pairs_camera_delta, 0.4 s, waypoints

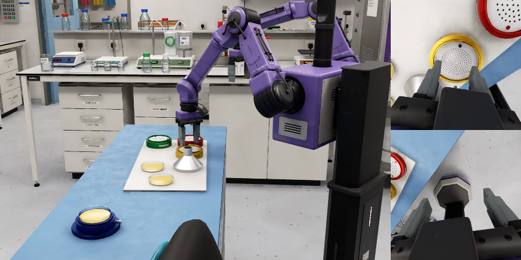R 192 -228 1960, 1 96 28, 70 -21 68, 94. L -24 41 1754, 0 96 27, 88 -13 46, 50. Camera 606, -1 -96 -28

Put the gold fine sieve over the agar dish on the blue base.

R: position x=+0 y=+0 z=-1 | L: position x=+1 y=+2 z=+1 rotation rx=+0.4 ry=+0.1 rz=+0.0
